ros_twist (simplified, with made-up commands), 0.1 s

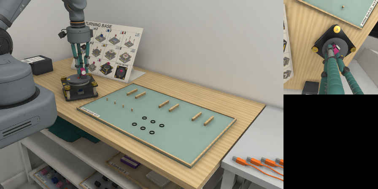R 497 271 914, 0 -1 -100, -45 -89 0, 23. Camera -171 -648 1319, 69 58 -43, 64 -77 1

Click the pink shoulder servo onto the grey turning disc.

twist: {linear: {x: 0.000, y: 0.000, z: 0.000}, angular: {x: 0.00, y: 0.00, z: 0.00}}
gripper: {position: 0.000}
